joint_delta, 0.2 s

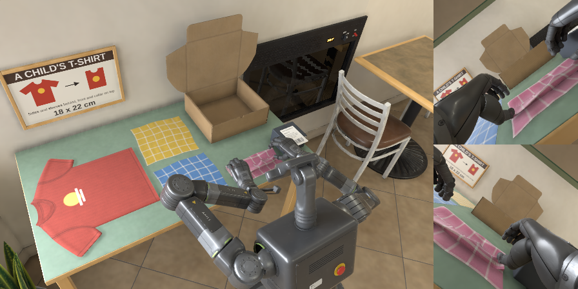R joints 33 50 -5 144 -156 64 -141, 529 -229 48, 66 13 -74, 73 14 67, 32, tips 15 23 124, 21 70 125, 4 70 125, -13 70 122, -28 72 109. L joints 123 16 -109 133 14 -98 112, 515 -32 42, 67 -15 -73, -71 16 -68, 32, tips 15 -23 124, 21 -70 126, 4 -70 125, -12 -71 121, -27 -73 110. Torso joints 91. Base. Camera -236 574 1157, 59 -38 -71, -51 -86 4

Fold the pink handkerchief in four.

R513504495499511512501501t500500500i500501500m500501500r500500500l500501500 L502503506499510505496499t500500500i500499500m500500500r500500500l500500500
